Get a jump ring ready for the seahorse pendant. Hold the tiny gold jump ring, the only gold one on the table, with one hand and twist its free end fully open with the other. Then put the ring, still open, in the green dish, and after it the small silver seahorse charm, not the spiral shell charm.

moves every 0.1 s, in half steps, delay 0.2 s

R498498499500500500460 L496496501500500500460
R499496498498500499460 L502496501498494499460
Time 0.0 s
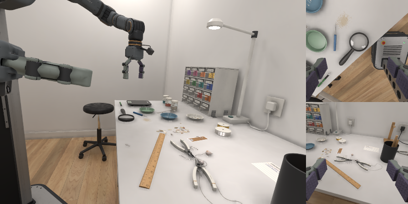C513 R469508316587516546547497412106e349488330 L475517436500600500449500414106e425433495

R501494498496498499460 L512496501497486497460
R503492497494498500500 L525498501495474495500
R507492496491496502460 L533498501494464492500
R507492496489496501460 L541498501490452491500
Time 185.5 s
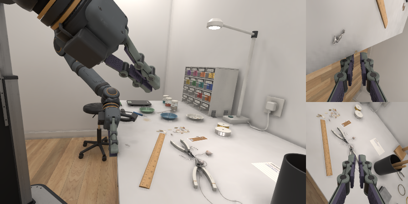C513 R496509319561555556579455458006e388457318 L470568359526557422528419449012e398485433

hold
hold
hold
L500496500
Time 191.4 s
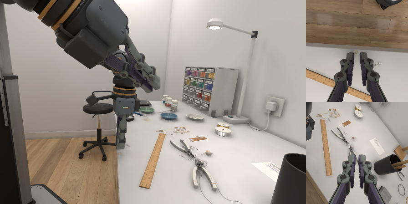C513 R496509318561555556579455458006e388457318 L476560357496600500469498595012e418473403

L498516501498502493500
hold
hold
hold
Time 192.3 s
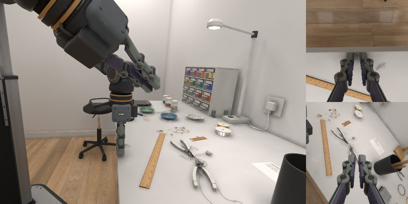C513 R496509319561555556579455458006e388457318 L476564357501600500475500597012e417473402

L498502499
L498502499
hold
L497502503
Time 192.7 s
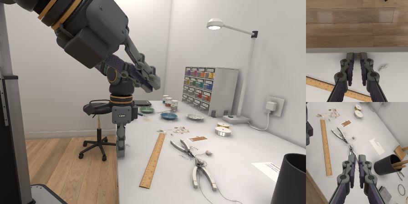C513 R496509318561555556579455458006e388457318 L476565356501600500475500597012e418472401

hold
hold
L498502501500498500500
L496502501500494500500
L496502501500492500500
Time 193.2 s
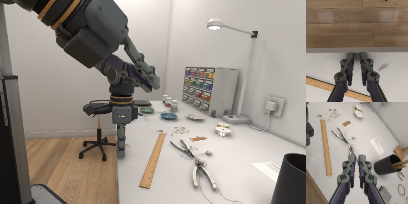C513 R496508319561555556579455458006e388457318 L477565356501600500475500597012e419472401

L494502500500492500500
L494502500500490500500
L492502500500490500500
L492502500500490500500
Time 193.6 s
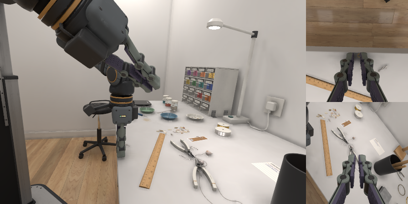C513 R496508319561555556579455458006e388457318 L477565356501600500471500596012e419471401

L492502500500490500500
L492502498498492501500
L492502500498492501500
L494502500
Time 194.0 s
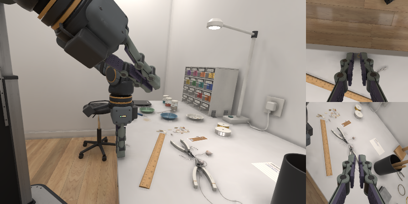C513 R496508319561555556579455458006e388457318 L476565355501600501464500593012e419472401

hold
hold
L494502500500498500500
hold
L492502500500496500500
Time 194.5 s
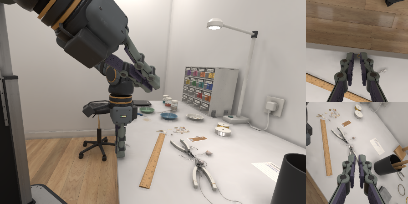C513 R496508319561555556579455458006e388457318 L476565355501600500462501592012e418472401

L492502500500496500500
L492502498500496500500
hold
hold
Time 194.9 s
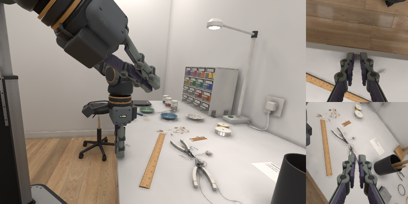C513 R496508319561555556579455458006e388457318 L476565355501600500460500592012e418472401

hold
hold
hold
hold
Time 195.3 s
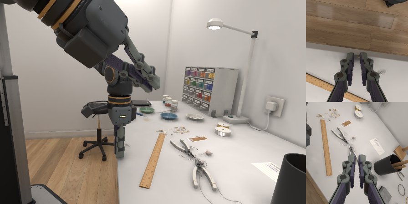C513 R496508319561555556579455458006e388457318 L476565355501600500459500591012e418472400

L494502500
hold
hold
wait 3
L498500501
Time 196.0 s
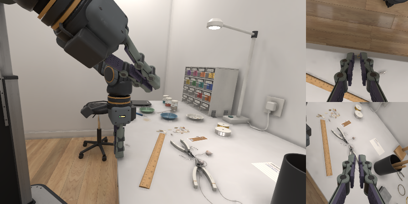C513 R496508319561555556579455458006e388457318 L475565355501600500459500591012e418472400

hold
L498498501
hold
hold
hold
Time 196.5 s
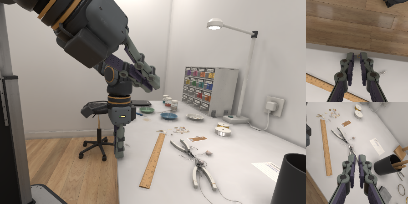C513 R496508319561555556579455458006e388457318 L475565355501600500459500591012e418472400

hold
hold
L498498501500498500500
hold
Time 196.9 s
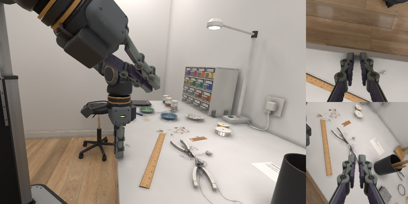C513 R496508318561555556579455458006e388457318 L475565355501600500459500591012e418472401

hold
L499498502
L499496502
hold
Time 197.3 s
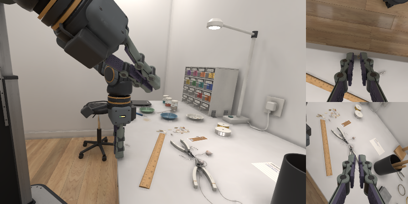C513 R496509319561555556579455458006e388457318 L475565355501600500458500591012e418472400

hold
hold
hold
hold
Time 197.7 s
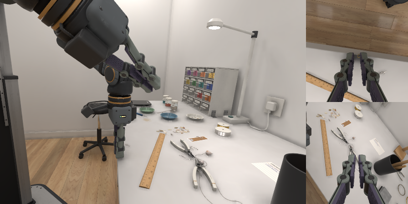C513 R496509318561555556579455458006e388457318 L476565355501600500458500591012e418472401

L497496503
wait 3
L498486501501494504500
L495476503500486508500
L495474503497474512500
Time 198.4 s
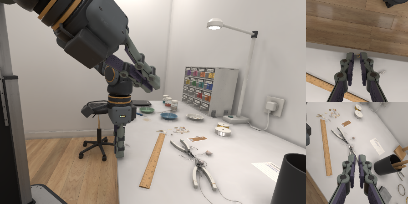C513 R496509319561555556579455458006e388457318 L475565355501600500458500591012e418472401

L495480505494464515500
L495482503489452518500
L493482502486444519500
L489484503486440521500
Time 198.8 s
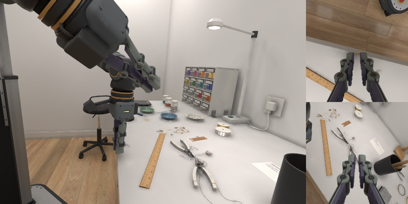C513 R496509318561555556579455458006e388457318 L475562355494600498446498584012e418472402

L487486501485440523500
L487488503485440525500
L485490500485440525500
L487490501485442525500
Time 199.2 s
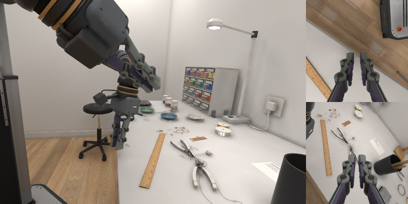C513 R496509319561555556579455458006e388457318 L474559355486598487422497562012e419474406

L485492500483442524500
L485492500482442526500
L483494501484442527500
L485494500484442529500
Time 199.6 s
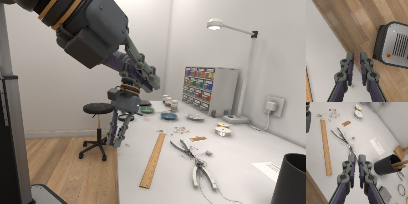C513 R496509319561555556579455458006e388457318 L472558355479593471405487529012e418476413

L487496501484442529500
L487496501485444531500
L485496500485444531500
L485496500485446533500
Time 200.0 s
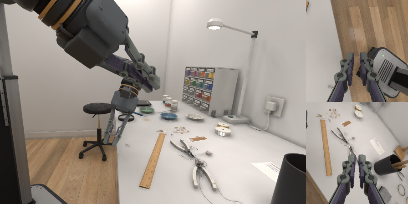C513 R496509319561555556579455458006e388457318 L469557355478584451405470491012e415480420

L487498501485446533500
L487498501486446536500
L487500503487448538500
L489500501487448540500
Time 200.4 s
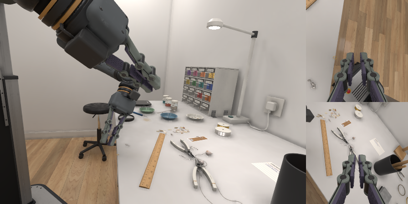C513 R496509319561555556579455458006e388457318 L467557355481575436422449463012e411482426

L489504501487448540500
L491506502487450540500
L492506500487450540500
L494506500489452540500
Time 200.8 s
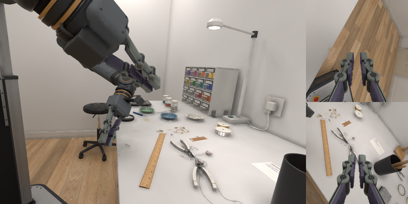C513 R496509319561555556579455458006e388457318 L466557355487565425454429447012e407483430

L496506501489454540500
L496508501489458539500
L498508501490462535500
L498508501491464531500
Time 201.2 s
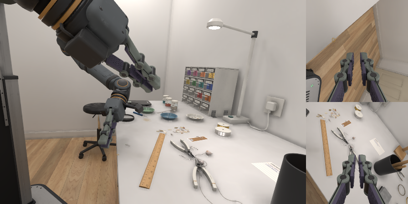C513 R496509319561555556579455458006e388457318 L465559355496557418491418444012e404484432

L499510502492468529500
L499516502495472526500
L504520501498476520500
L510524503503480511500
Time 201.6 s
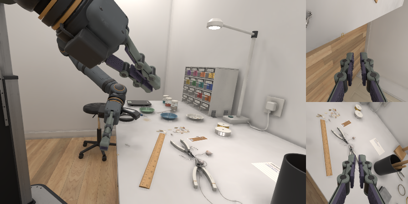C513 R496509319561555556579455458006e388457318 L465561355504552415522416450012e402484433

L515526504507486504500
L517520505508490500500
L517508505
L511500505
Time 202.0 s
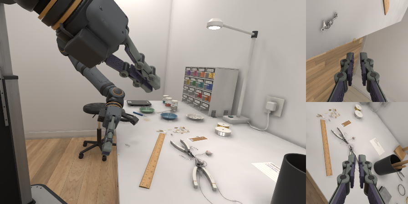C513 R496509319561555556579455458006e388457318 L467566356510553416537419454012e403484431

hold
hold
hold
hold
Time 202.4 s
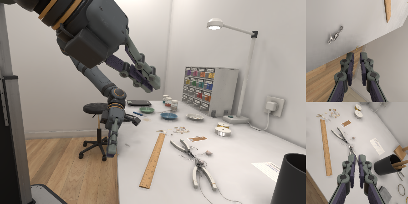C513 R496509319561555556579455458006e388457318 L469567356512555417538420453012e405484431

L498498499
hold
L501498498
L504498499
L504498499
L506498502
hold
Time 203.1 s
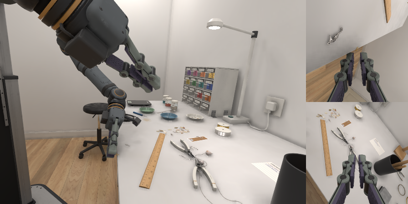C513 R496509319561555556579455458006e388457318 L470567356513555417537420453012e406484430

L502498501
hold
hold
hold
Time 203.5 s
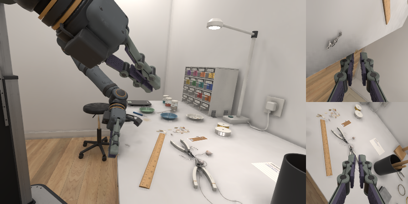C513 R496509319561555556579455458006e388457318 L471567356512555417537420453012e407483430

hold
hold
hold
L498498499
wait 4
L499496502
L501496502
hold
L502498501
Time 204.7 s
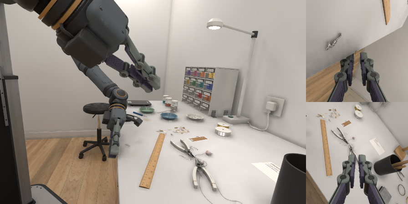C513 R496509319561555556579455458006e388457318 L471567356513555417537420453012e407483430

hold
hold
hold
L499496502501500498488
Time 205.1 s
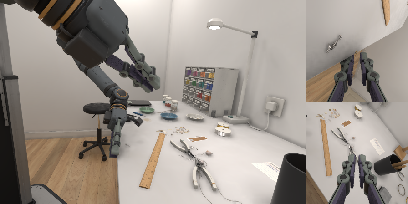C513 R496509319561555556579455458006e388457318 L472567356512555417537420453012e408483429

hold
hold
hold
L502496501
hold
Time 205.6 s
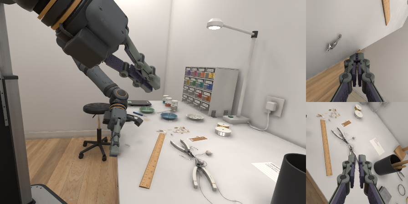C513 R496508319561555556579455458006e388457318 L471567356513555417537420452000e407483430

hold
hold
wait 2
R487504501497500495500 L490488499500498500516
R477510502495498488500 L480476497
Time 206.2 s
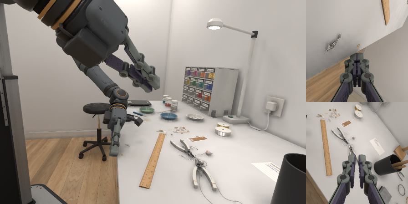C513 R496508319561555556579455458006e388457318 L471567356512555417537420452000e408483429

R462516502493498481500 L474456495500494506500
R456516502490496475500 L482438497500490515500
R451520503488498468500 L492430498500478529500
R451522503484498462500 L500434500499470539500
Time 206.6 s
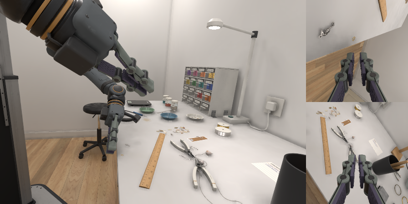C513 R492511319565553555576447461006e383463320 L469562356513556418540421453016e402485432

R449526504480498459500 L504442501499462548500
R449526503479498457500 L507448504501460550500
R449528504477500454500 L507450504500458552500
R451528505476502454500 L510452503499458549500
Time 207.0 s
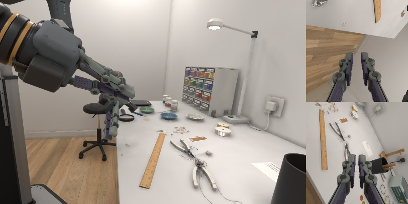C513 R483515319575542551561427469006e370474326 L469551356515560421567435463016e395485437

R454530508475504456500 L512454503499456549500
R458532509476504460500 L513456506499456548500
R466536511477504464500 L515456506498456545500
R473536513478506467500 L515456506498458543500
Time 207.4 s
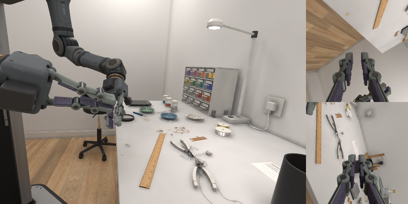C513 R474521320585526545538409482006e358481331 L471542357516565425591461485016e393485438

R481534517479506471500 L515456504498462539500
R486534519482506476500 L513458504499466535500
R491530518485506479500 L511462505498470529500
R495526517486506482500 L511464505498476522500
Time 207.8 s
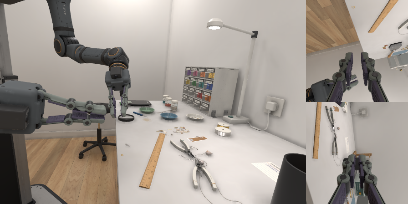C513 R470528323591515539518402494006e353483334 L474534358517568429598486511016e394485439

R496522515489504487500 L510468503498484514500
R494518513492502492500 L508472502500492508500
L506480502
R497502503 L501490502
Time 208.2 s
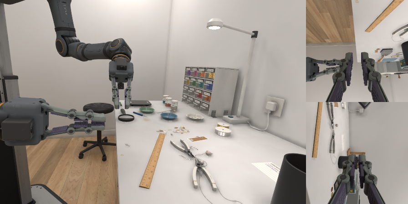C513 R469533326593508535508400501006e355482334 L476528359518570431597500525016e396485440

hold
hold
hold
R498500499 L498502499
R498510499e502512499 L498512499e501512498
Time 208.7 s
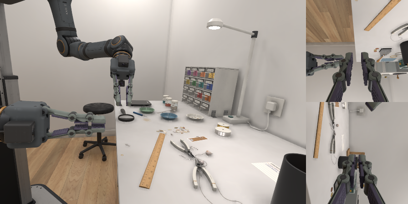C513 R469534326593507535507400502006e356482334 L477526359518570431597500525016e397485440

R498524499e502528501 L498524499e501528498
R498540501e502542501 L498540501e501544498
R498552501e507546496 L498552501e501548498
R498560501e513544491 L498560501e501550496
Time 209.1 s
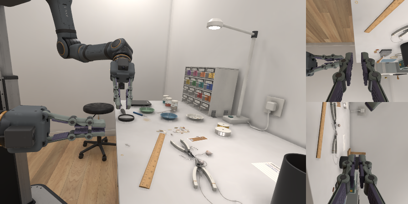C513 R469537326593507535507400502006e356484334 L477530359518570431597500525016e397487440

R498556499e510544493 L498556499e501550496
R498550499e505546497 L498550499e501548496
R498546499e502548499 L498544499e501548498
R498546501e502548501 L498544501e501548498
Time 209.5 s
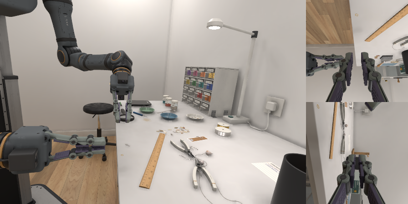C513 R469548326593507535507400502006e357492333 L477541359518570431597500525016e397496440

R498544501e500548500 L498544501e501548498
R498546499e502548499 L498548501e501548498
R498546499e502548499 L498548499e501548496
R498546499e500548500 L498546499e501548498
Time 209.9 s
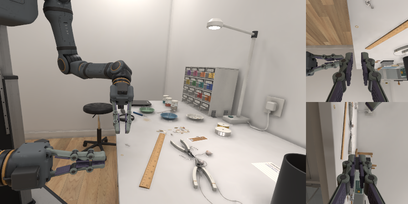C513 R469556326593507535507400502006e357502333 L477548359518570431597500525016e397505440

R498546499e502548501 L498544499e502548499
R498542501e498550501 L498540499e502548499
R498532501e492552508 L498532501e502548501
R498516501e492536508 L499518502e502532501
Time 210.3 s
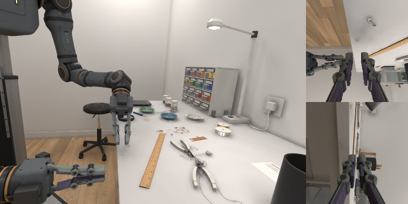C513 R469566326593507535507400502006e357511333 L477558359518570431597500525016e397514440

hold
R498498499
hold
hold
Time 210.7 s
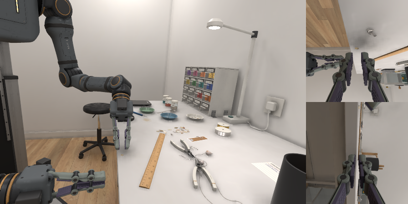C513 R469569326593507535507400502006e356518334 L477562359518570431597500525016e397521440

hold
L499504498500500500491
L497508495502500499500
L497510495
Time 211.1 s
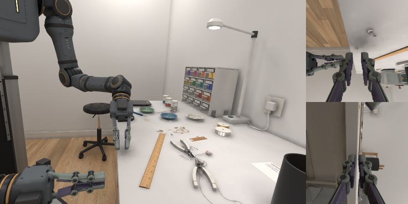C513 R469570326593507535507400502006e356517334 L477562359518570431597500525016e397520440

L499510498
L498508499
L498506499
L498504499
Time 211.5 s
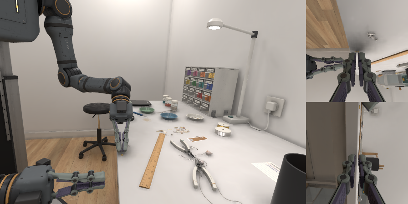C513 R469570326593507535507400502006e356517334 L477564358518571432597500525004e397521438

L499504498
L499504496
L500502494
L500504492
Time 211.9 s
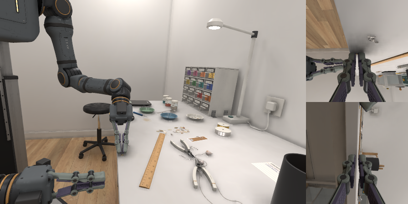C513 R469570326593507535507400502006e356517334 L477565358518571432597500525004e397521438

L503504488
L504504487
L502504486
L502504486
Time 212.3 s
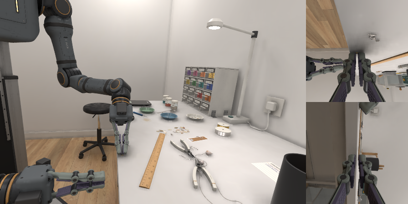C513 R469569326593507535507400502006e356517334 L477565357518571432597500525004e397521437

L502504484
L501504482
L501504482
L503504482
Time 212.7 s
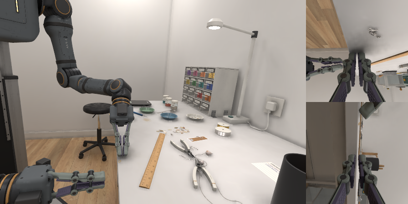C513 R469569326593507535507400502006e356517334 L478565354518571432597500525004e398521434

L502504484
L502504484
L502504486
L501504490
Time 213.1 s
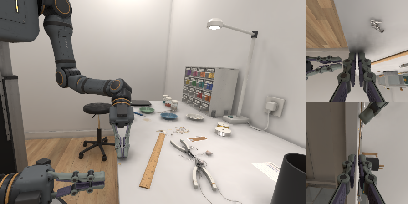C513 R469569326593507535507400502006e356517334 L479565351518571432597500525004e399521431

hold
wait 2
R500494500 L498498499
R500482500e502482501 L498486499e502484499
R498468499e502468499 L498472499e502468499
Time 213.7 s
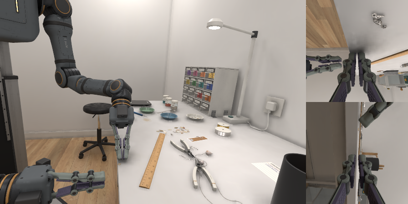C513 R469569326593507535507400502006e356517334 L479565350518571432597500525004e399520430

R496464501e503462497 L498464499e502462499
R496476501e502474499 L498476501e502474499
Re504488499
hold
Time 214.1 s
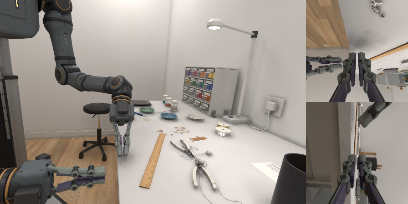C513 R469565326593507535507400502006e356513334 L479561350518571432597500525004e399516430

hold
hold
R498496501
hold
